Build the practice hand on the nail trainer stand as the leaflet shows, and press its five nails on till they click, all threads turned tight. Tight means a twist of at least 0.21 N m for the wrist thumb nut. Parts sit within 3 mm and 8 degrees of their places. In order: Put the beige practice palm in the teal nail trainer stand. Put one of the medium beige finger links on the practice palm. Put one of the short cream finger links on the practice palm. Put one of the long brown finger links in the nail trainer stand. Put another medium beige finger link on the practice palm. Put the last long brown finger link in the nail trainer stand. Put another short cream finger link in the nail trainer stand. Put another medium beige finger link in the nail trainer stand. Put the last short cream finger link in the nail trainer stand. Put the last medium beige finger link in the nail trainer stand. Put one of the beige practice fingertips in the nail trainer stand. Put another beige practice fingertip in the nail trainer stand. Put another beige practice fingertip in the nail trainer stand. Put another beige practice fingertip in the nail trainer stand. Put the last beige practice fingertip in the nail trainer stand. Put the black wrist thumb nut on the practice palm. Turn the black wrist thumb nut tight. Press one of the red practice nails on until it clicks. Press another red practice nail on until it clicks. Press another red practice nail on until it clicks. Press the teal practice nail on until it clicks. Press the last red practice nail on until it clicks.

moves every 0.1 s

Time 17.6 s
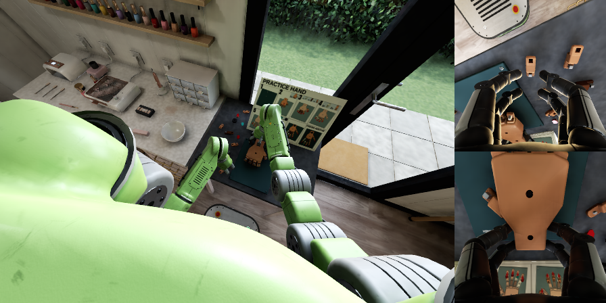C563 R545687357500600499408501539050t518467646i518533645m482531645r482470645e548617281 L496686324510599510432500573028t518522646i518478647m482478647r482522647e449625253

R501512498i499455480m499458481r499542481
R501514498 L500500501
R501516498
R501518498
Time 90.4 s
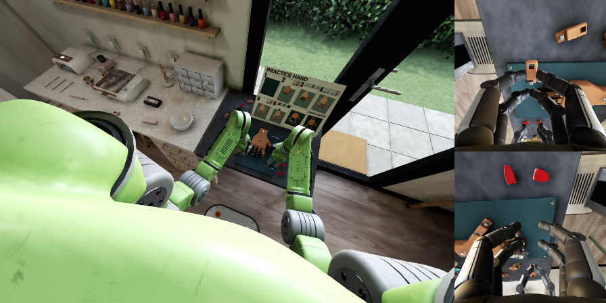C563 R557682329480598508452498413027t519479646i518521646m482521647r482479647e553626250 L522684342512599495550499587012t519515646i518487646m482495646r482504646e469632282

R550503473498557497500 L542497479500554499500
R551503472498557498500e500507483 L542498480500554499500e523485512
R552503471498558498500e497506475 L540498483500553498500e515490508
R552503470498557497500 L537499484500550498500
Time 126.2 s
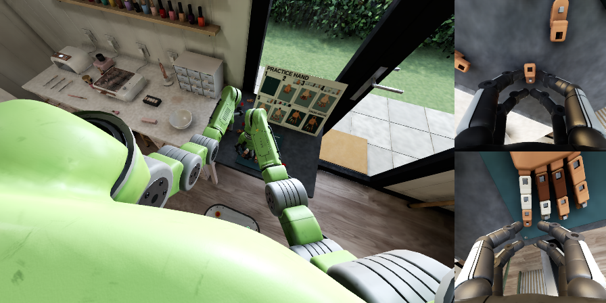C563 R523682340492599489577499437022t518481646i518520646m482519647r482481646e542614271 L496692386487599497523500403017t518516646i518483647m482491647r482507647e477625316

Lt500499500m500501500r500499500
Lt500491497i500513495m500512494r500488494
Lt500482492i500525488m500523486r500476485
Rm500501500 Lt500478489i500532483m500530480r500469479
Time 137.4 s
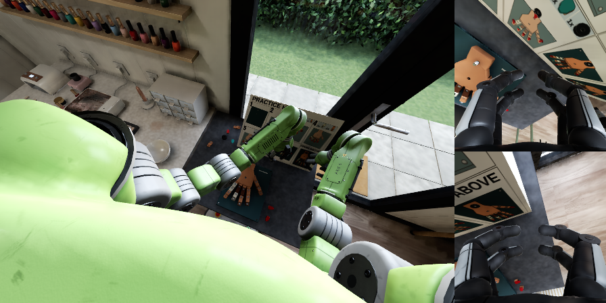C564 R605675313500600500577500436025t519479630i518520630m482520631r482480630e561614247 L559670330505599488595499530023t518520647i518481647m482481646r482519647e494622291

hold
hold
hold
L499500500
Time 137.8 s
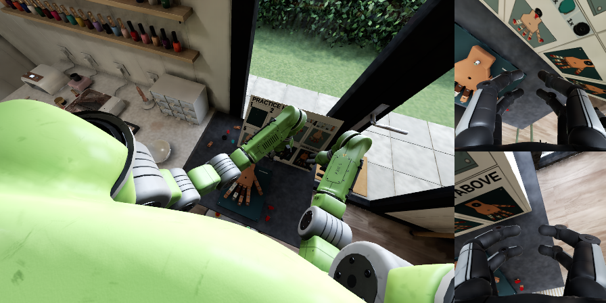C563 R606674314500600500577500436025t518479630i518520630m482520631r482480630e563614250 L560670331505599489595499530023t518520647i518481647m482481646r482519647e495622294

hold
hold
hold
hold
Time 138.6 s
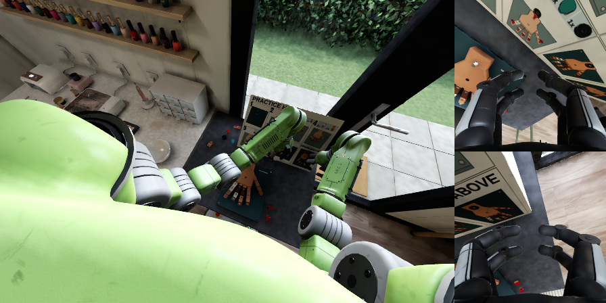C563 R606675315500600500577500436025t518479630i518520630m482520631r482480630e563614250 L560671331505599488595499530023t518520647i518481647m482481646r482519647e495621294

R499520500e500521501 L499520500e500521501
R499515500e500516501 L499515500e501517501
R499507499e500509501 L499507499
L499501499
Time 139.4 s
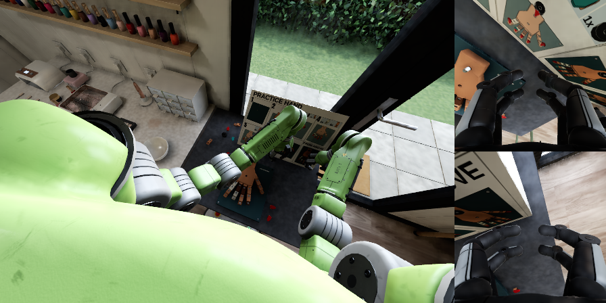C563 R606675314500600500577500436025t518479630i518520630m482520631r482480630e563614250 L560670331505599488595499531023t518520647i518481647m482481646r482519647e495622294

L485498505501477500500
L477498508501466500500r500502500
R498499499 L472497510502458501500
L467497513502451501500
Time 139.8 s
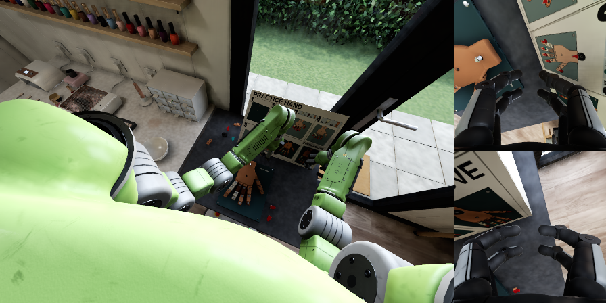C563 R606675314500600500577500436025t518479630i518520630m482520631r482480630e563614250 L551669335509599495567498574027t518522647i518479647m482479646r482521647e488626291

L464497515501446501500
L461497517501443502500
L460497517501443503500
L459497518500443503500
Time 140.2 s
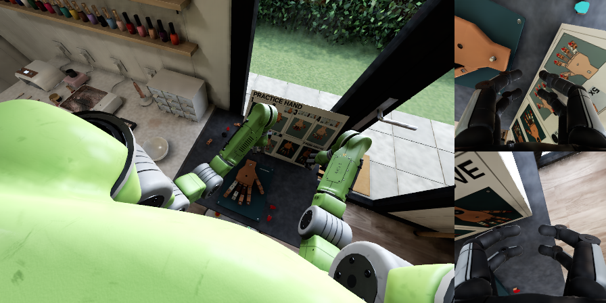C563 R606675314500600500577500436025t518479630i518520630m482520631r482480630e563615250 L535668342508600504493497600027t518522647i518479647m482478646r482521647e480631288

L457498518499443503500
L456498519499443503500
L456498520499443503500
L457497521498443503500
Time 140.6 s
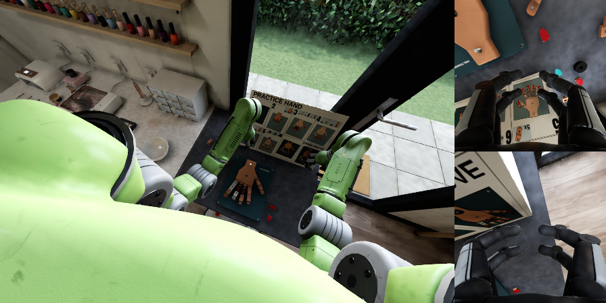C563 R606675314500600500577500436025t518479630i518520630m482520631r482480630e563615250 L517667350501600506423497564027t518522647i518479647m482478646r482521647e474633288

L457498522497443503500
L459498524497443503500
L462499527497443503500
L467500532496443502500
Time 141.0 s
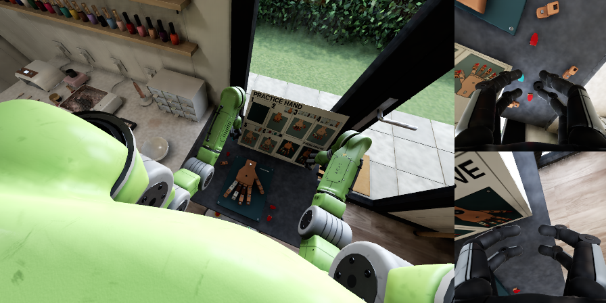C563 R606675314500600500577500436025t518479630i518520630m482520631r482480630e563615250 L501667361496600499401496488027t518522647i518479647m482478646r482521647e472631295

L473501538495444501500
L486503547495448499500
L500506555496454498500
L512508557496461498500
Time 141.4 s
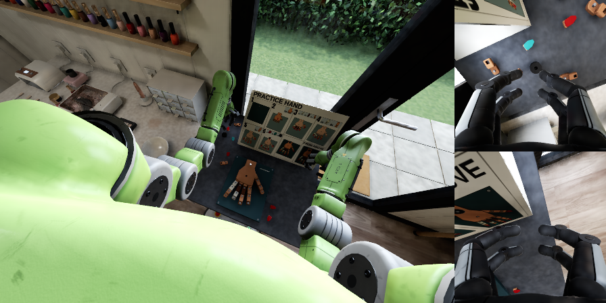C563 R606675314500600500577500436025t518479630i518520630m482520631r482480630e563615250 L497669381501599489433492426027t518522647i518479647m482478646r482521647e473626313

L519510552497466497500
L525514535499475497500
L528518516501484497500
L526517501501493498500
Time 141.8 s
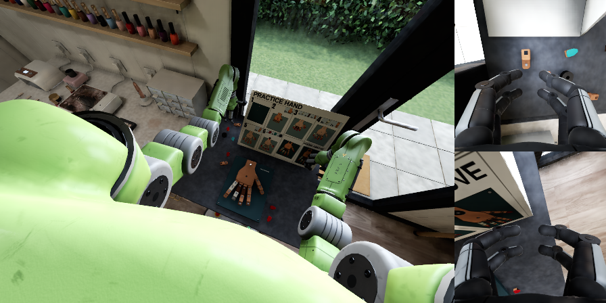C564 R606675314500600500577500436025t518479630i518520630m482520631r482480630e563614249 L507676393507599486460490409027t518522647i518479647m482478646r482521647e478614328

L519513495
L511507495
hold
Le501497500
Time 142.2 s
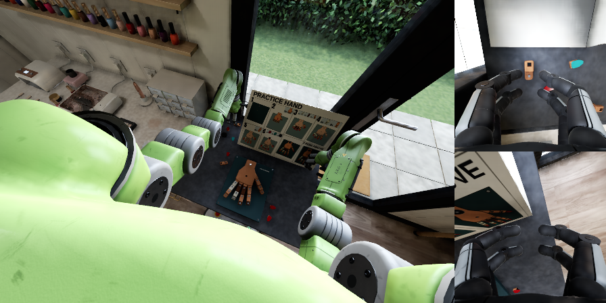C563 R606675314500600500577500436025t518479630i518520630m482520631r482480630e563615249 L510679392508599487460491409027t518522647i518479647m482478646r482521647e480614328

hold
L500499499501500500500
hold
hold
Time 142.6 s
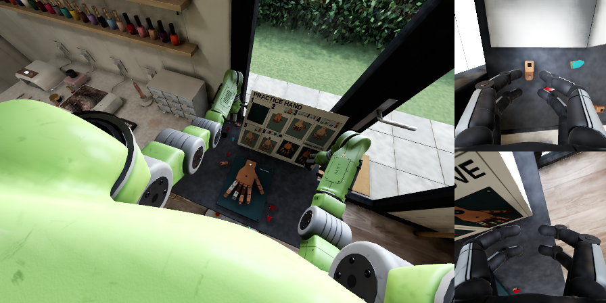C563 R606675314500600500577500436025t518479630i518520630m482520631r482480630e563615249 L511679392508599487460491409027t518522647i518479647m482478646r482521647e480615327

hold
hold
L500506498503499506500
L500513497505498511500t500497500i500504500m500502500r500497500
L501516496504498509500t500495500i500506500m500504500r500495500
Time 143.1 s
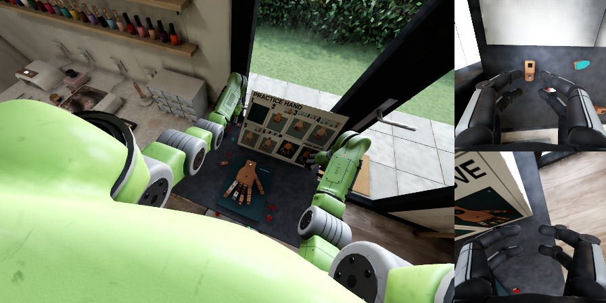C563 R606675314500600500577500436025t518479630i518520630m482520631r482480630e563615249 L511683392499600491462491408024t518520647i518481647m482479646r482520647e482615326

L501512498t500495500r500495500
L500507499t500495500i500506500m500504501r500495500
L499502499500500500500t500495500i500506500m500504501r500495500
Lt500499500i500501500m500505500r500495500
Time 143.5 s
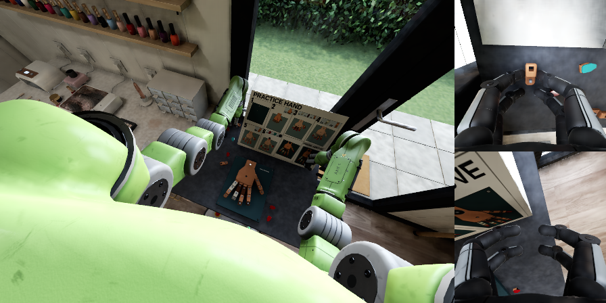C563 R606675314500600500577500436025t518479630i518520630m482520631r482480630e563615249 L511686392497600492463491408015t518516647i518485648m482484647r482514647e483615326

Lt500500499m500506499r500495500
Lm500506500r500495500
Li500501499m500505500r500495500
Lm500505500r500494500
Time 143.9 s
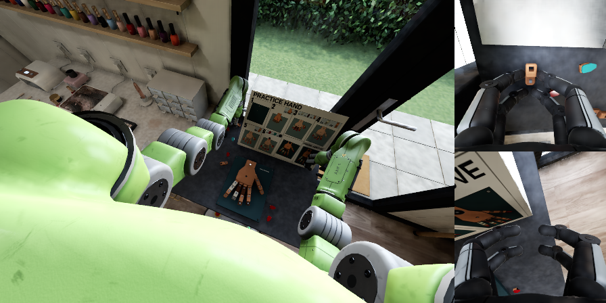C563 R606675314500600500577500436025t518479630i518520630m482520631r482480630e563615249 L511686392497600492463491408017t518517647i518484647m482490647r482508647e483615326

Lm500506500r500495500
Lt500496498i500508497m500506497r500494497
Lt500487495i500520491m500517490r500483490
Lt500480491i500530485m500527483r500473483
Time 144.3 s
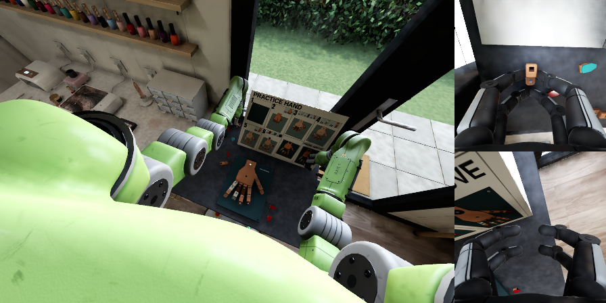C563 R606675314500600500577500436025t518479630i518520630m482520631r482480630e563615249 L511686392497600492463491408013t518515646i518487646m482494645r482505646e483615326

Lt500478490i500531483m500529482r500472481
L499498499
L495496501t500478489
L490493503r500472482
L484489505
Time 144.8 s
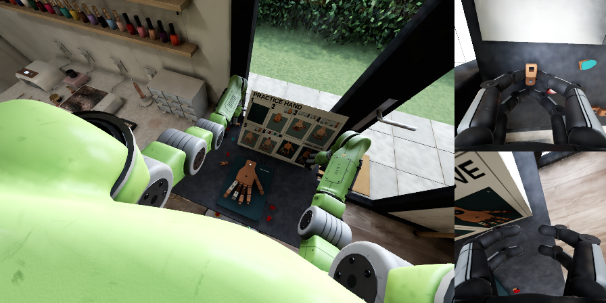C563 R605675314500600500577500436025t518479630i518520630m482520631r482480630e563615249 L509685393497600492463492408012t518515646i518487646m482494645r482504645e482615326

L479486506500501500500
L473483506501503500500
L470481504502507500500
L472484497503517499500
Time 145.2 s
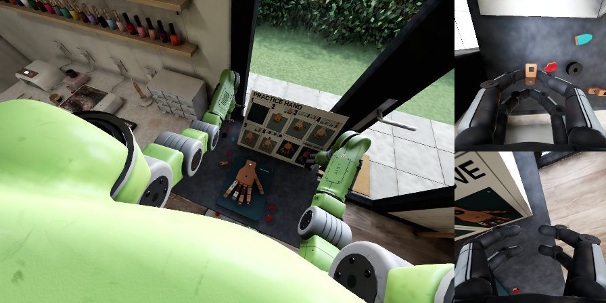C563 R606675314500600500577500436025t518479630i518520630m482520631r482480630e563615249 L499678395497600494458493409012t518515646i518487646m482494645r482504645e477617325

L478487491503526498500
L487492486503529498500
L494495486502527498500
L498498488501521499500
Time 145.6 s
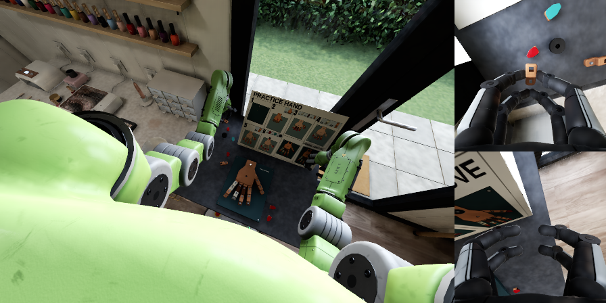C563 R606675314500600500577500436025t518479630i518520630m482520631r482480630e563615249 L493674391500600499428499431012t518515646i518487646m482494645r482504645e473625318

L499499492501515499500
hold
hold
hold
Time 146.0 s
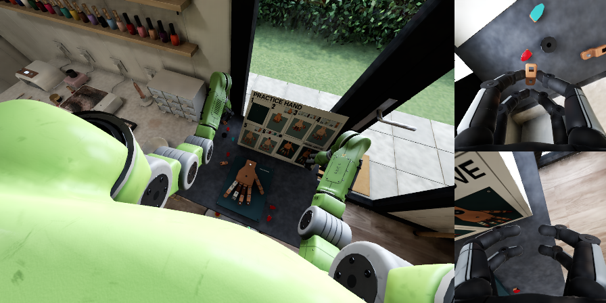C563 R606675314500600500577500436025t518479630i518520630m482520631r482480630e563615249 L493674390500600500419501441012t518515646i518487646m482494645r482504645e472626316

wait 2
L500499498
hold
L500500499500501500500
L500500499
hold
B499500500
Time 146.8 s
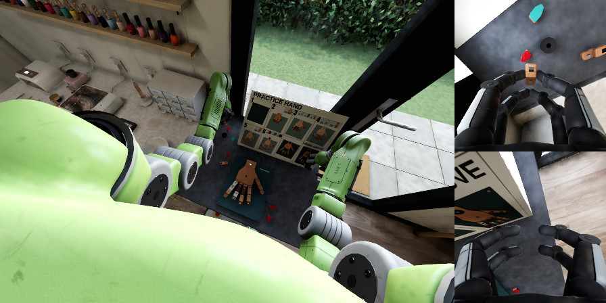C563 R606675314500600500577500436025t518479630i518520630m482520631r482480630e563615249 L493675389500600500419500441012t518515646i518487646m482494645r482504645e472626316

B491500500
B476501500
B460502500
B450502500
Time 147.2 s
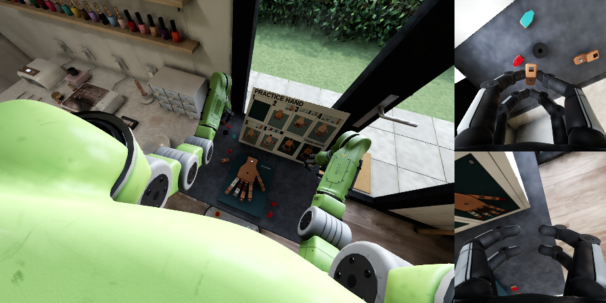C564 R605676312500600499577500436025t518479630i518520630m482520631r482480630e561615246 L492675387500600499419500441012t518515646i518487646m482494645r482504645e470626313

B446502500
B449502500
B459502499
B476501499
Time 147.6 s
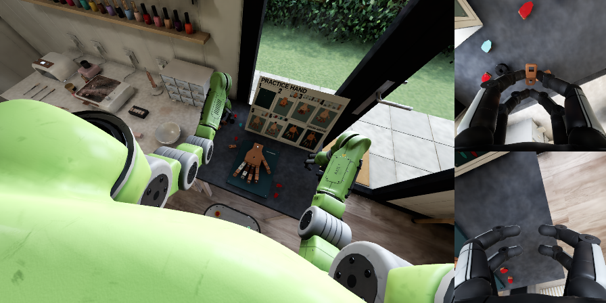C563 R606675315501600501577500436025t518479630i518520630m482520631r482480630e564615252 L494674391501600501419501441012t518515646i518487646m482494645r482504645e473626319

hold
hold
hold
hold
